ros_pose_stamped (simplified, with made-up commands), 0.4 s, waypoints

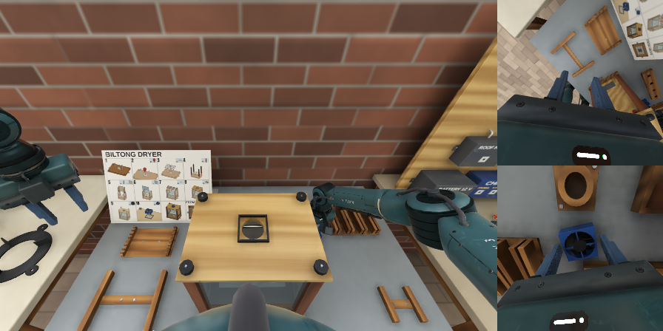R 536 -242 30, 0 1 -100, -24 97 1, 72. L 375 391 360, -1 0 -100, 65 -76 0, 44. Base. Head 0 40. Camera 114 0 710, 77 0 -64, 0 -100 0
right_pose: {position: {x: 0.5356, y: -0.2419, z: 0.0296}, orientation: {x: 0.123, y: -0.992, z: -0.003, w: 0.002}}
right_gripper: {position: 0.0719}
left_pose: {position: {x: 0.3754, y: 0.3905, z: 0.3603}, orientation: {x: -0.939, y: -0.345, z: 0.003, w: 0.001}}
left_gripper: {position: 0.0443}
base: {forward: 0.0000, left: 0.0000, turn_left: 0.000}
head: {pan: 0.001, tilt: 0.698}

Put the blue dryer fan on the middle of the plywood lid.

right_pose: {position: {x: 0.5356, y: -0.2417, z: 0.0217}, orientation: {x: 0.123, y: -0.992, z: 0.000, w: -0.002}}
left_pose: {position: {x: 0.3753, y: 0.3905, z: 0.3603}, orientation: {x: -0.939, y: -0.345, z: 0.003, w: 0.001}}
head: {pan: 0.003, tilt: 0.698}
